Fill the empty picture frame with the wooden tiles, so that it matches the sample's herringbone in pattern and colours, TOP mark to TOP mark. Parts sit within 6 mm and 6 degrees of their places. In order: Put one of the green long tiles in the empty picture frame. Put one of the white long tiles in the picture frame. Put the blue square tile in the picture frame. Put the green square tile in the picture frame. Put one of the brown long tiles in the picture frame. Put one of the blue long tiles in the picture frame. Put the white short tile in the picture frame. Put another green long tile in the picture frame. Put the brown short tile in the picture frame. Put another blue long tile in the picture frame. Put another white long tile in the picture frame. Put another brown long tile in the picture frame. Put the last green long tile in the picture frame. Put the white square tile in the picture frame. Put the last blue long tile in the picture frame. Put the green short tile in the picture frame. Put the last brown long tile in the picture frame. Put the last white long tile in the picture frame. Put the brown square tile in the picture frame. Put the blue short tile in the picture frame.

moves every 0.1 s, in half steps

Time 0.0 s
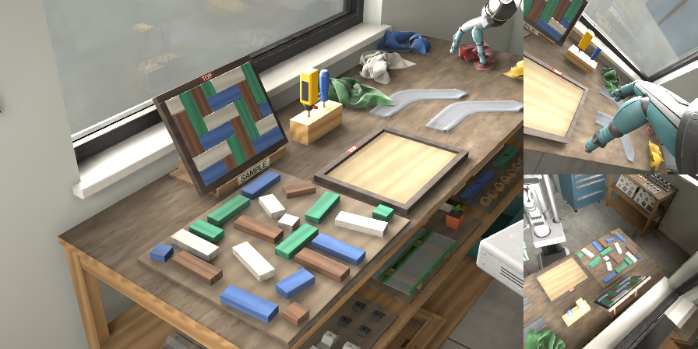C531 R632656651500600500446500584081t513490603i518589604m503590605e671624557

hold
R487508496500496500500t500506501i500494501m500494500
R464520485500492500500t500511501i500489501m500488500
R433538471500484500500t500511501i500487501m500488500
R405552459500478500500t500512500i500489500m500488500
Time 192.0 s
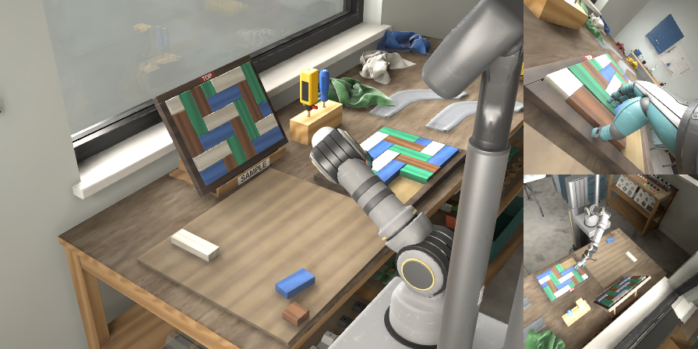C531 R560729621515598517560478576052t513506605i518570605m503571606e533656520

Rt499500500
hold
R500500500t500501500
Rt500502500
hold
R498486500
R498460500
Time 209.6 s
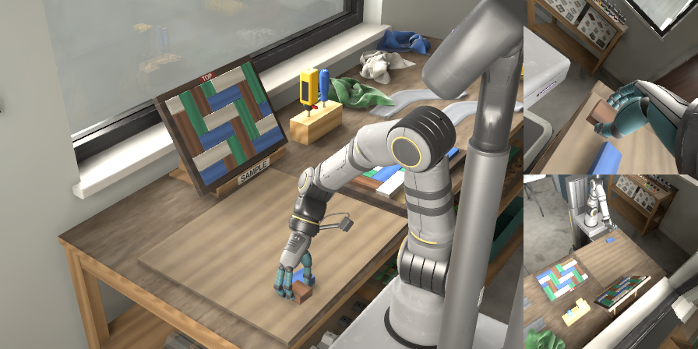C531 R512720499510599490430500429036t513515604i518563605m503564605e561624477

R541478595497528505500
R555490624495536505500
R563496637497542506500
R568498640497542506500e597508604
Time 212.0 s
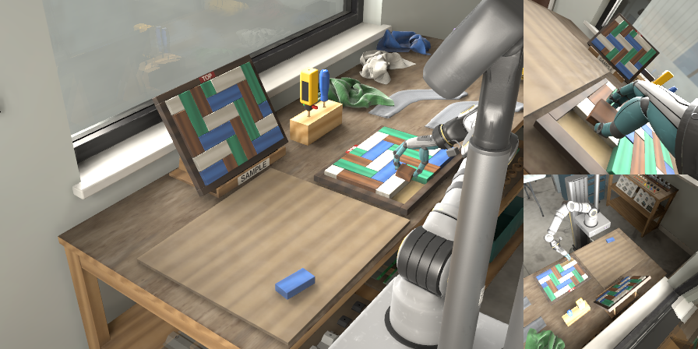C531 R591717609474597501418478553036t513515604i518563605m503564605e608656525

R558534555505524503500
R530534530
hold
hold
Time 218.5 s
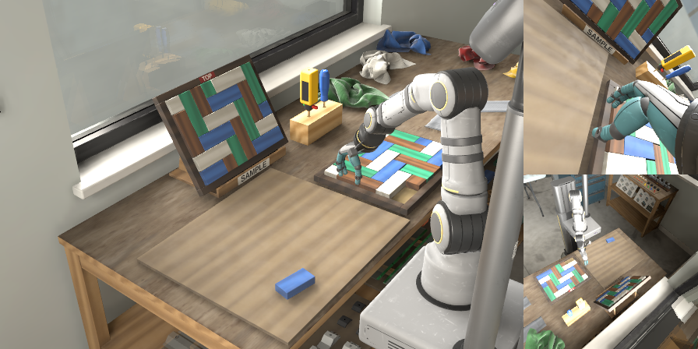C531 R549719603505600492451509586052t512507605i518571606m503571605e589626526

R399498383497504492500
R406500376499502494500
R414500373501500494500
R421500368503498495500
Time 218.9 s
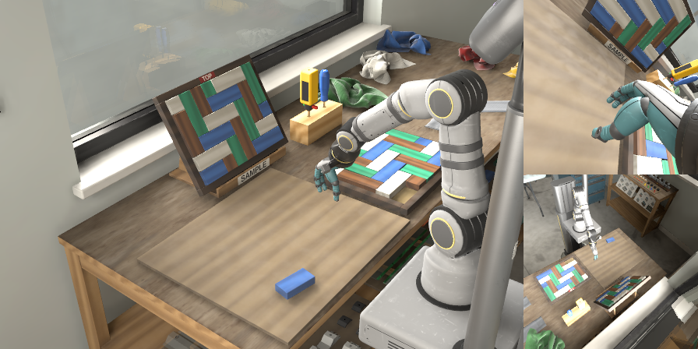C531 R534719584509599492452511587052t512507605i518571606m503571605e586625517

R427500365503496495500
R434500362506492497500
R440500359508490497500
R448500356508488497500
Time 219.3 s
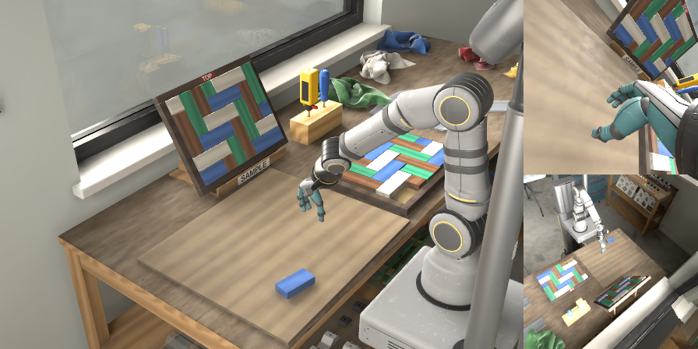C531 R523719562511599495449510586052t512507605i518571606m503571605e588624510

R453500353510488499500
R459500352510486501500
R463502352510484501500
R465504351510482501500
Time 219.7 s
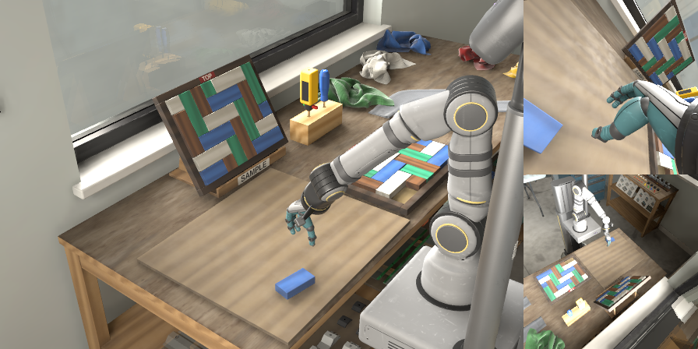C531 R516719539512599502443505582052t512507605i518571606m503571605e589623506

R468512359510484501500
R474530388508486501500
R484544426
R491540461
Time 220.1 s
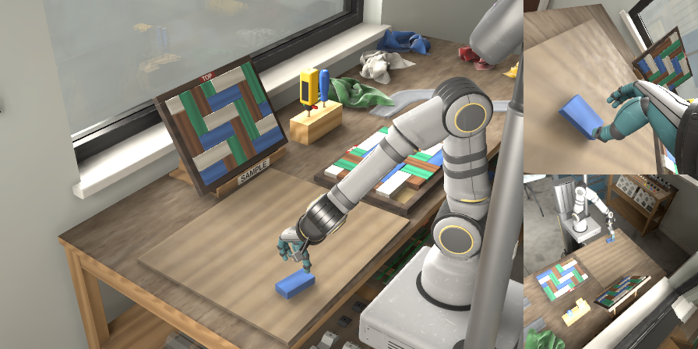C531 R512723520511599509437500578052t512507605i518571606m503571605e584624506

hold
hold
hold
hold
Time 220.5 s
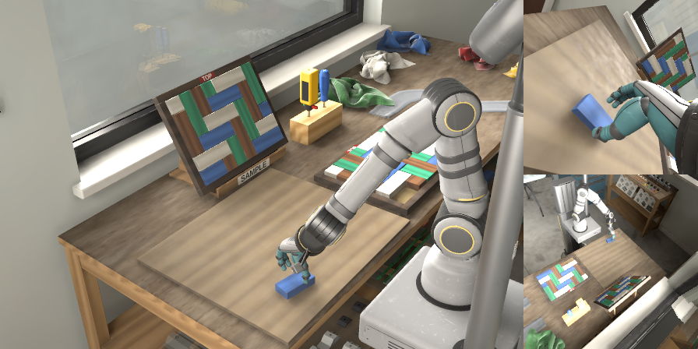C531 R512726518511599509437500577052t512507605i518571606m503571605e581625507

R500500502
R500502502
R499512506
R499526508
R499534508
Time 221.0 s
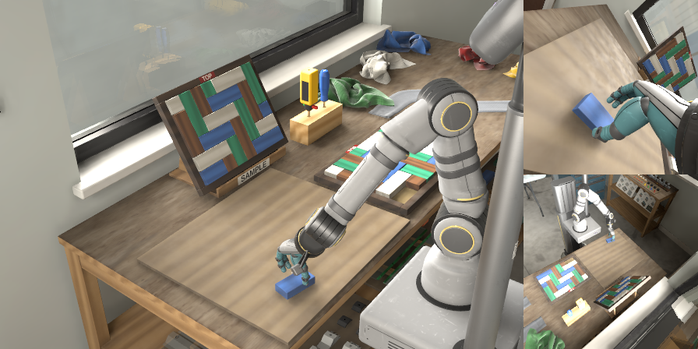C531 R511728519511599509437500577052t512507605i518571606m503571605e579625508

R499536506t500503500i499498500m500497500
R499526504t500508500i499493500m500492500
R501516504t500505500i500495500m500494500
R500508502t500505500m500498500
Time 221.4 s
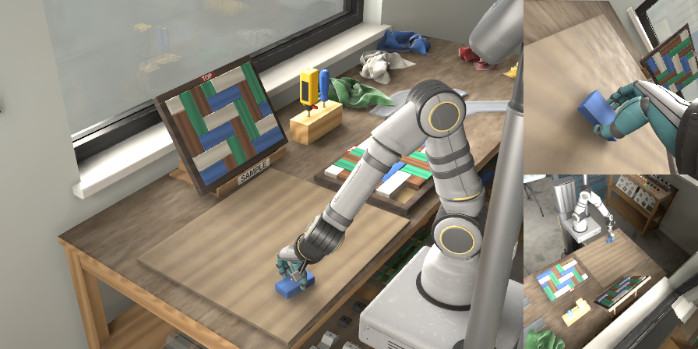C531 R511732519511599509437500577041t513512605i518566606m503565605e575626510

Rt501510499i500494499m500497499
Rt501515498i500491499m500495499
hold
Rt501514497i500491498m500494499
hold
R500496502
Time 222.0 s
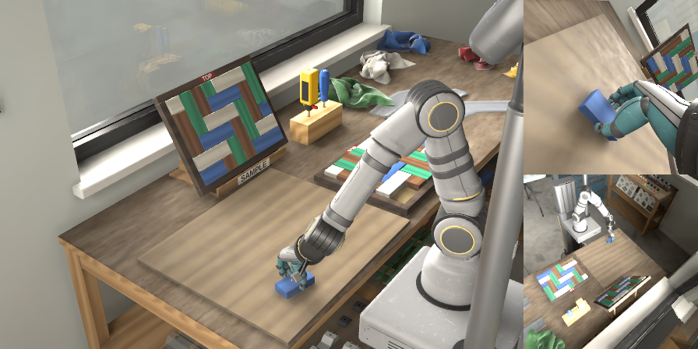C531 R511733519511599509437500577036t513515604i518564605m503564605e575626510

R500474502
R501448504
R505420520500498500500
R512406541498496498500
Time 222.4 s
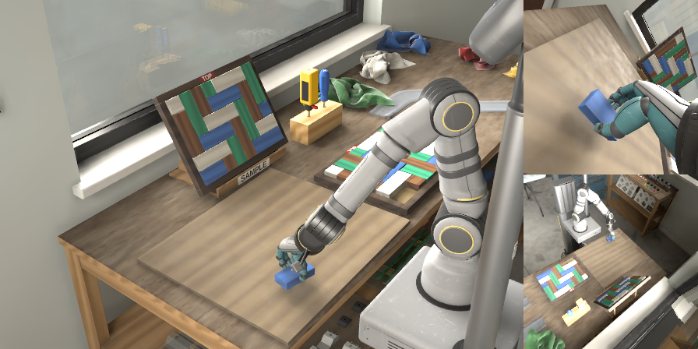C531 R512725520511599509436500577036t513515604i518564605m503564605e580625508

R521424578493490495500
R529452607491486493500
R536478628491482491500
R543490639491482491500
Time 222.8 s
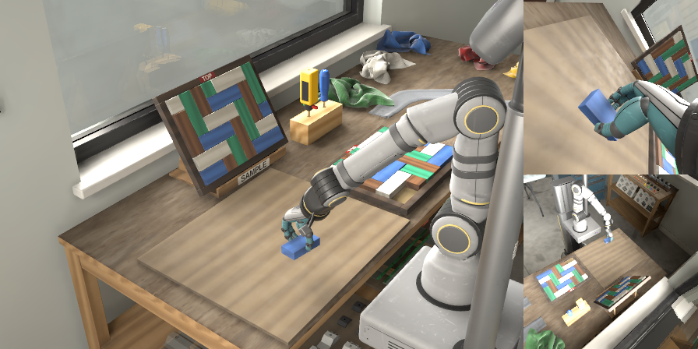C531 R516717536514599505431507572036t513515604i518564605m503564605e592623503

R550496641493482493500
R557498637495482495500
R565498634497484496500
R573498631500486498500
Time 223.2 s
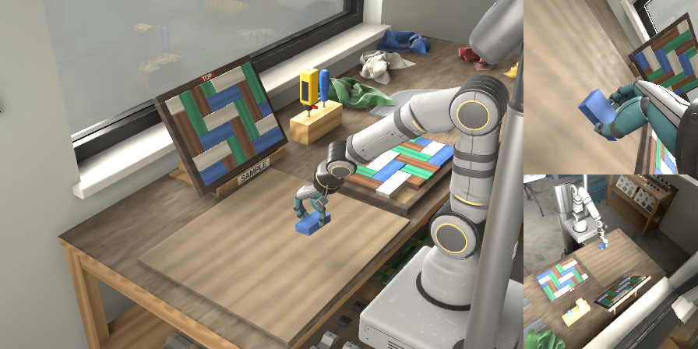C531 R525717557517599502425512565036t513515604i518564605m503564605e593623506

R582498626502488500500
R589498621504488501500
R598500612507490505500
R606500607509492507500
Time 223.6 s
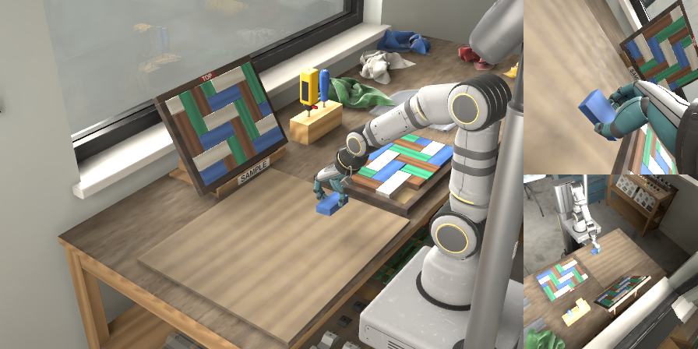C531 R539717575515599504421509561036t513515604i518564605m503564605e594623509

R613500600512496511500
R620500592512498512500
R625500584514498514500
R628500577514500516500
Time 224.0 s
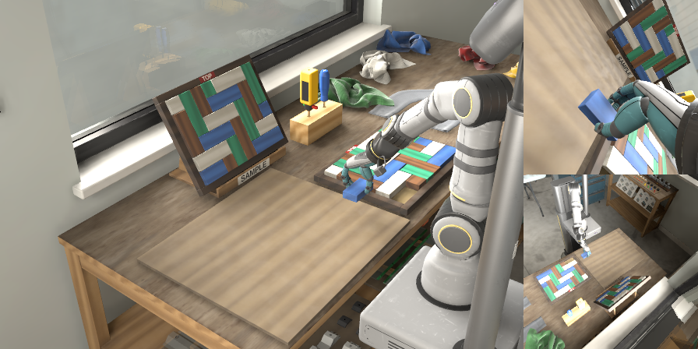C531 R557717589508599509420501560036t513515604i518564605m503564605e596623512

R631500571517502518500
R634500566519504522500
R636500562521504521500e451510557
R631506559523506521500e444520580
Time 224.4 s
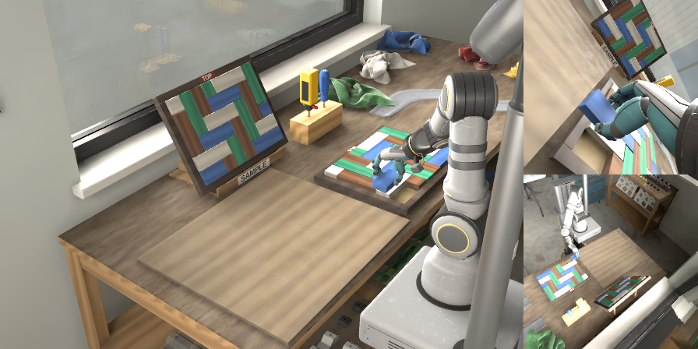C531 R577717599496598518422486561036t513515604i518564605m503564605e592624517

R605522546518504516500
R573538530514504512500
R539534517
R517522508
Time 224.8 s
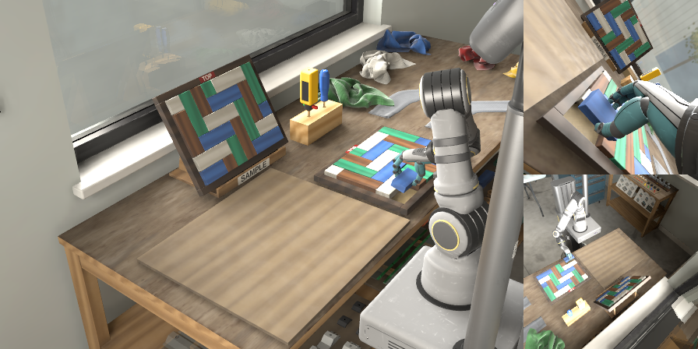C531 R588722604490596525424476561036t513515604i518564605m503564605e585628530

hold
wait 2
Rt500514498i499492499m501494499
R498502500
R498514500500500498500
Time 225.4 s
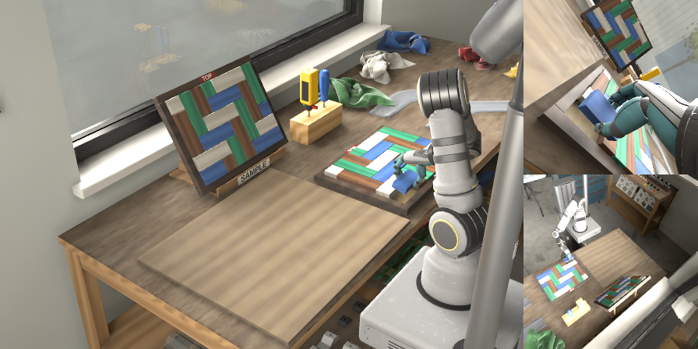C531 R589723605490596526424476561036t513515604i518564605m504564605e584629532

R498528498502498498500
R500536498
R500538498
R500530500
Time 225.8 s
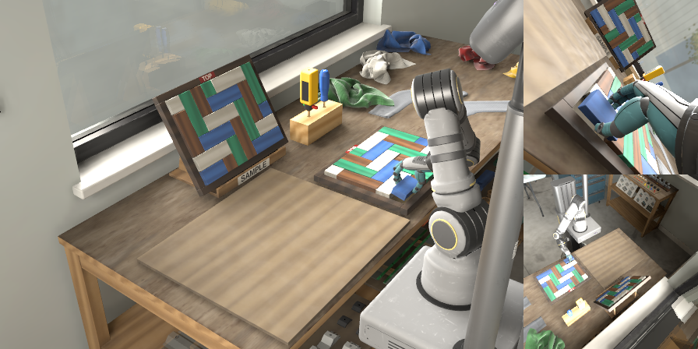C531 R589728604491596526424476560036t512515605i518564605m504564605e582631536

R498522500t500510498i500494499m500496499
R498514502t500504500i500498500m500499500
Rt500499500i500501500m500501500
R498502502t500499500i500501500m500501500
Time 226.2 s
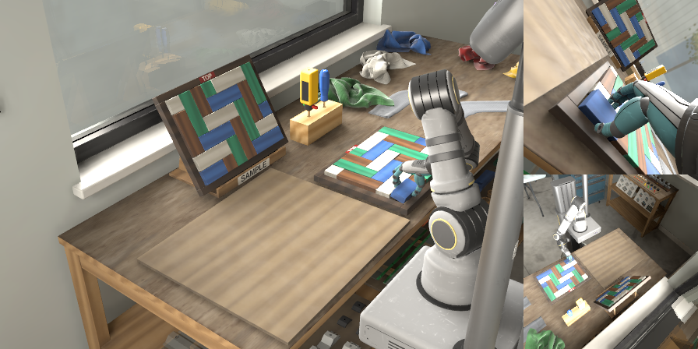C531 R589730604491596526424476560039t512514604i518565605m504566606e581633538

R496500503t500498500i500502500m500502500
Rt500497500i500502500m500502500
Rt500493500i500505500m500505500
Rt500493500i500504500
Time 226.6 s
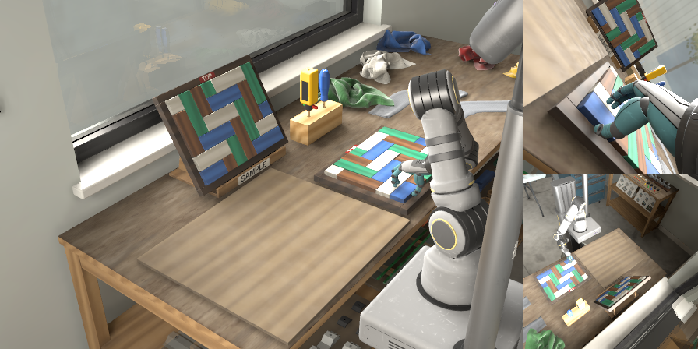C531 R588729605491596526424476560045t512512604i518569605m504569606e581633538

Rt501492500
Rt501493500m500501500
hold
R500498500t501494500
R500478500
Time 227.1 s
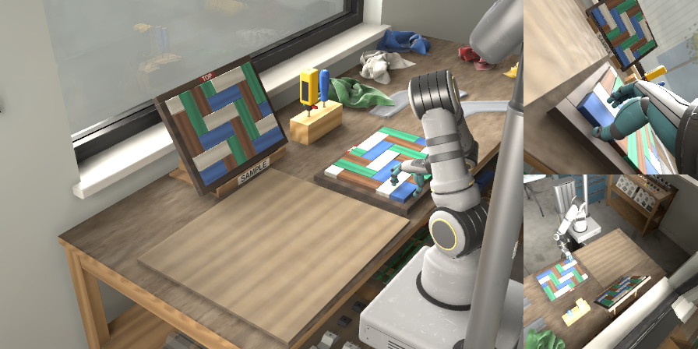C531 R588729605491596526423477560051t512507604i518570605m504571606e581633538

R496456501t501493500i500502500m500502500
R471434496498496498500t500492500i500508500m500508500
R438424490494490497500t500490500i500513500m500513500
R405432485491484495500t500488499i500515499m500516500
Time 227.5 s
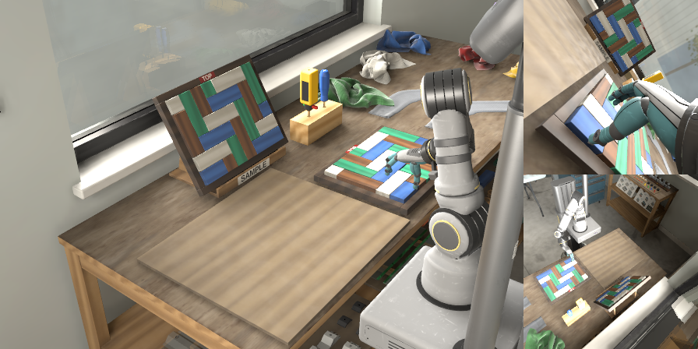C531 R583720604491597524422478558072t513496605i518581606m503581606e585628529

R384442482489482495500i500511499
R374452477487484496500
R369456472485486494500
R370456465485490494500
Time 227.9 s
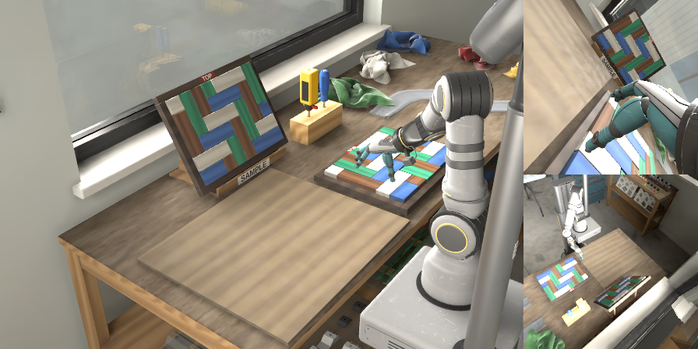C531 R564712600493598516416485553081t513490603i518588605m503589606e590624518

R371456459485494494500
R373454455485500494500
R374454451485506494500
R376452447485512494500
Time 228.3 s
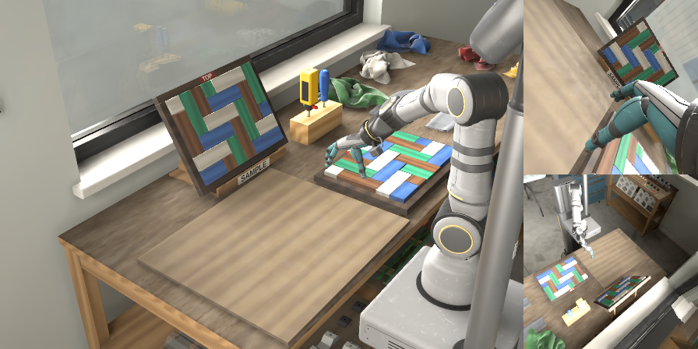C531 R544706592497600508416493553081t513490603i518588605m503589606e594624513

R383454443485516494500
R400458449487518496500
R422468458490516497500
R452480472
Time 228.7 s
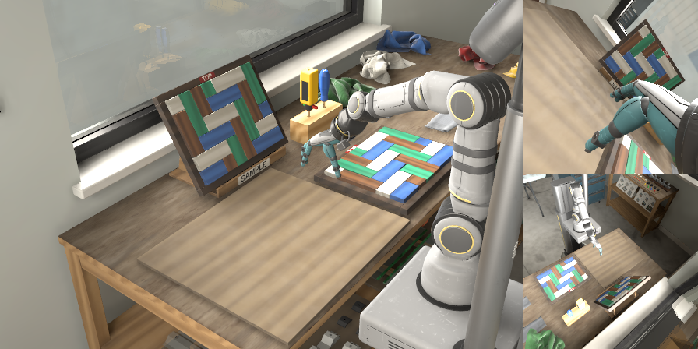C531 R529700584500600502420499561081t513490603i518588605m503589606e594623511

hold
R491496495
hold
hold
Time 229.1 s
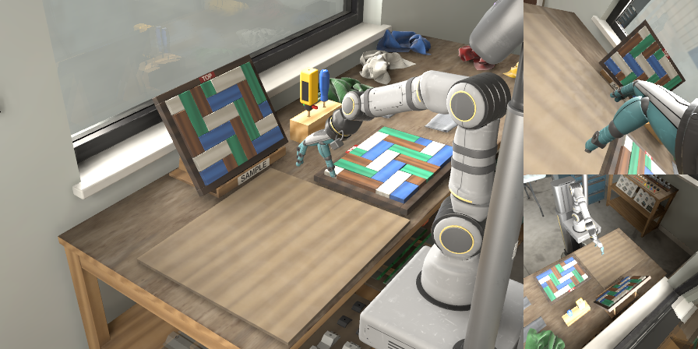C531 R527699583500600501421500562081t513490603i518588605m503589606e594623511

hold
hold
hold
hold
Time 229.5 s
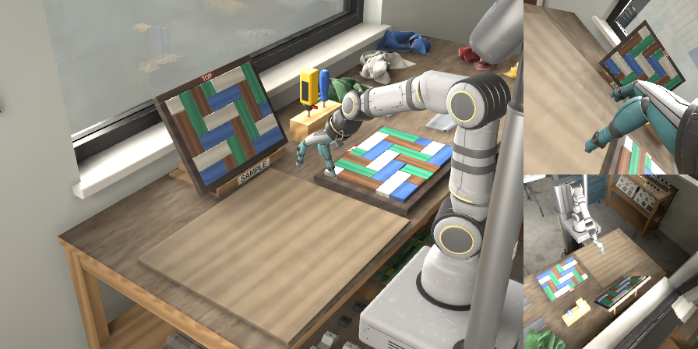C531 R527699583500600500421500562081t513490603i518588605m503589606e594623511

hold
hold
hold
hold
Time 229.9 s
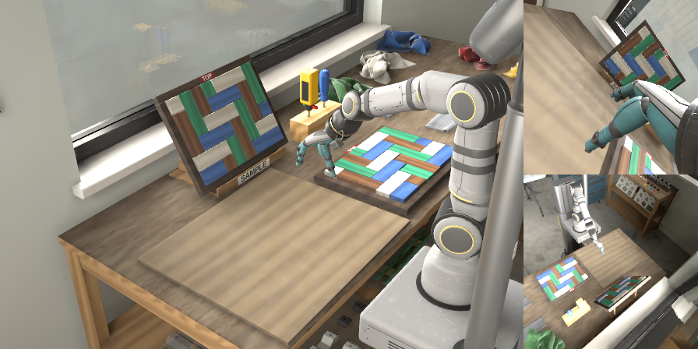C531 R527699583500600500421500562081t513490603i518588605m503589606e594623511

done
